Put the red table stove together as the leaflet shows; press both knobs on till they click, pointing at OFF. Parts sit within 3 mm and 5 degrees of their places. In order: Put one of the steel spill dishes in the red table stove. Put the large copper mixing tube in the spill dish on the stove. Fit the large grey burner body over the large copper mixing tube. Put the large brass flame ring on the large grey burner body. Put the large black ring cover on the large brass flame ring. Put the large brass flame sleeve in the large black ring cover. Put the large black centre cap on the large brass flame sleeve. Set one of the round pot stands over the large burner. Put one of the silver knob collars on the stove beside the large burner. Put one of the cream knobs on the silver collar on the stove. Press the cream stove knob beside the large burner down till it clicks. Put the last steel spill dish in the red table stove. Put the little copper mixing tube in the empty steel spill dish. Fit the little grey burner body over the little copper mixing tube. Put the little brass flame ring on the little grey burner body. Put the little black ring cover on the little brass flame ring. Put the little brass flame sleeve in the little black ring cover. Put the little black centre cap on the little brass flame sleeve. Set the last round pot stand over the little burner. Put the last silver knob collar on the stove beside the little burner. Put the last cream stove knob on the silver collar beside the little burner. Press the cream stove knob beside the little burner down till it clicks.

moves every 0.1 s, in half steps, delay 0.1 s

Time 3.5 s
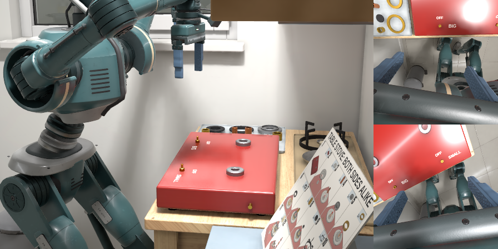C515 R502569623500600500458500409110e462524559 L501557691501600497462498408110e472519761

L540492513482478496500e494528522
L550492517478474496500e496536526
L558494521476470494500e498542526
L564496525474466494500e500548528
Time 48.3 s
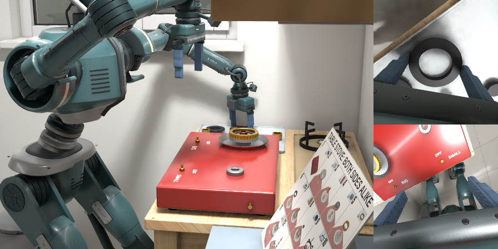C515 R502569622500600500458500409110e462524559 L552649778509599505557499418092e481560773

hold
L500502500500500500495
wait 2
L500488500
L500470494
L498442478
L497420454
L495420424e476492506
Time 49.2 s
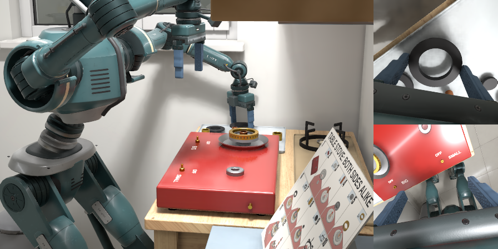C515 R502569623499600500458500409110e462524559 L552641775509599505557499418092e477558774

L493436396e492500502
L490452378e508504498
L490464372e524510494
L490470370500502500500e532516492
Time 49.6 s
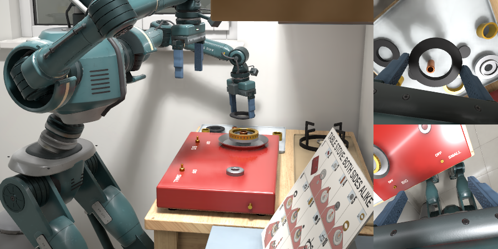C515 R502569623500600500458500409110e462524559 L550628749509599506557500418092e477558774

L490470368
L490470370500500500500
L490470370
L490470370
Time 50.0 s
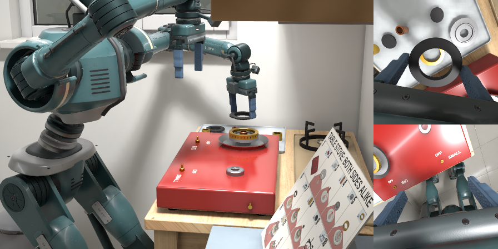C515 R502569623500600500458500409110e462524559 L548622725509599506557500418092e489563770

L490470372
L490470370
L490472372e589526427
L492480380e583518421
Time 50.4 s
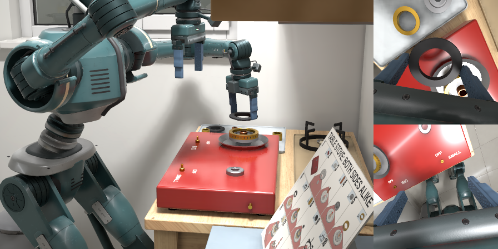C515 R502569623500600500458500409110e462524559 L546616698509599506557500418092e507570757

L493490396500500498500
L493506430
L496514462
L500512486
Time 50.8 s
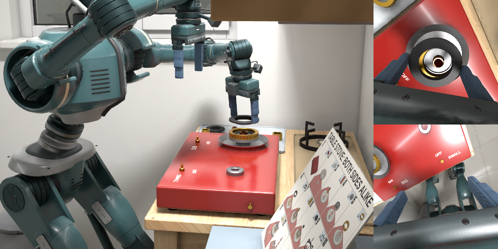C515 R502569622500600500458500409110e462524559 L545615679509599506557500418092e517573746

hold
L500500500
hold
L500500500
L500506500
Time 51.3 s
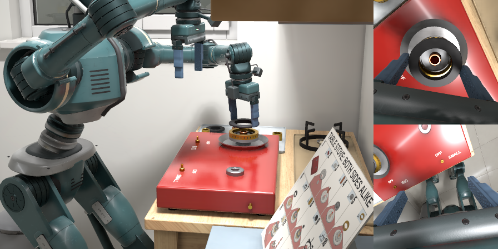C515 R502569623500600500458500409110e462524559 L545616678509599506557499418092e518573745

L498516498
L498522498
L498522500
L500518500
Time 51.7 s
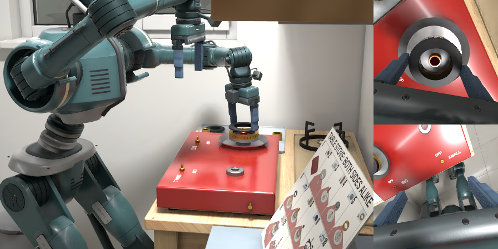C515 R502569623500600500458500409110e462524559 L545621678509599506557500418092e517575745

L500512500
L500506500
hold
hold
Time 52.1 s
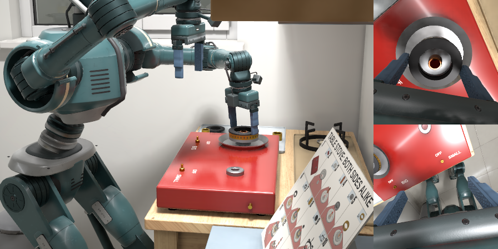C515 R502569623500600500458500409110e462524559 L545622678509599506557500418092e517575745

L500500500500500500510
hold
hold
hold
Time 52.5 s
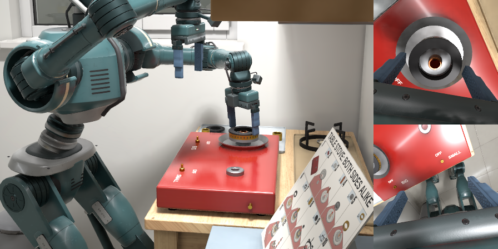C515 R502569623500600500458500409110e462524559 L545622678509599506557500418102e517575745

L500498500
L502486504
L508474514
L523472542498500502500
L537480572498500504460
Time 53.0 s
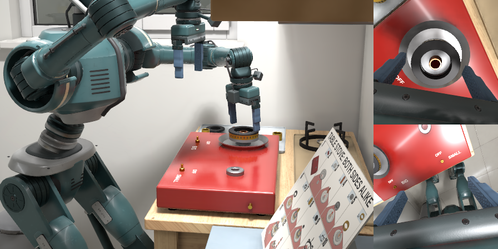C515 R502569622500600500458500409110e462524559 L547618681509599505557500418102e515573748

L551496597498500504460
L557512609498500504460
L561524615498500504460
L559530613498500504466
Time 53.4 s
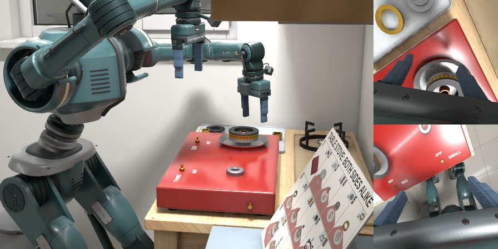C515 R502569623500600500458500409110e462524559 L558620704506600504557500418070e506571758

L559532613498500504500
L559532613496500504500
L559532613
L559532611498500502500
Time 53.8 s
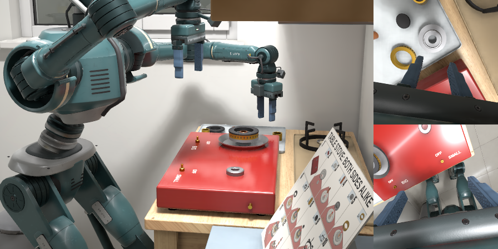C515 R502569623500600500458500409110e462524559 L571626728503600501557499418045e503570761

L553530601498500504500
L547526589
L535518562500500502500
L522512538
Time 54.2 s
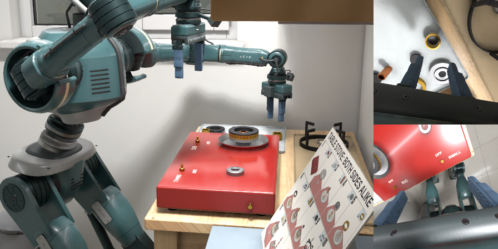C515 R502569623500600500458500409110e462524559 L580632747500600500557500418045e506573758

L512506516
hold
hold
hold
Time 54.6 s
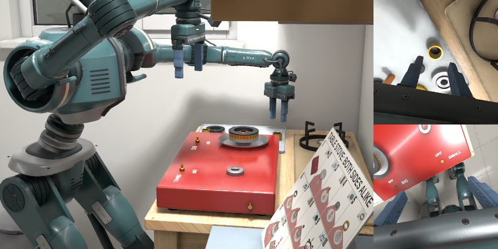C515 R502569623500600500458500409110e462524559 L582632749500600500557500418045e507573757

L500514500
L500530502
L500550502
L500558500
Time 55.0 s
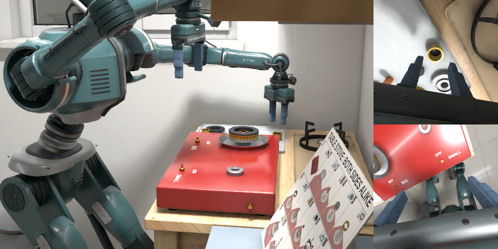C515 R502569623500600500458500409110e462524559 L582638749500600500557500418045e508575756

L500550500e502506494
L500532500500500500486
L500514500
hold
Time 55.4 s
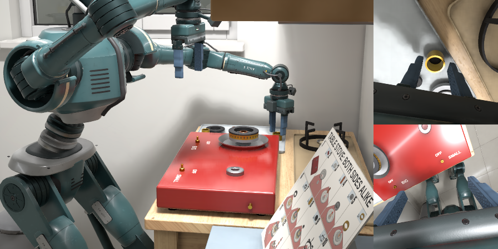C515 R502569623500600500458500409110e462524559 L582646749500600500557500418036e509576755

L500502500
L500502500500502500495
hold
hold
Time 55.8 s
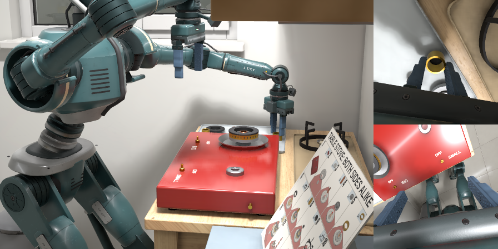C515 R502569622500600500458500409110e462524559 L582646749500600500557500418033e509576755

L498488496
L494472486
L482452462
L467442432
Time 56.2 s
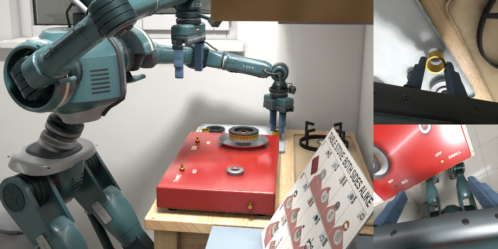C515 R502569623499600500458500409110e462524559 L580641745500600500557500418033e507574757

L455440409
L447440395
L443442389
L445442389
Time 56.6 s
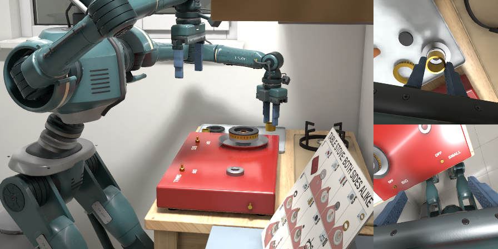C515 R502569623499600500458500409110e462524559 L570628724500600500557500418033e504571760

L445440387
L445440387
L445442387
L445444387
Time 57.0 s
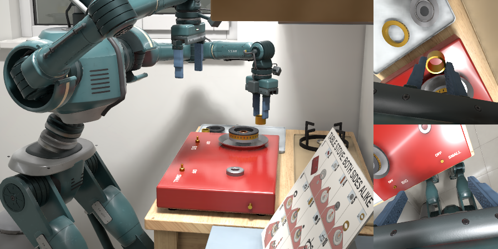C515 R502569623499600500458500409110e462524559 L558616701500600500557500418033e508571756

L449456395500500500500e541500457
L455472407e539500455
L469496434e528502468
L479512460e516504480
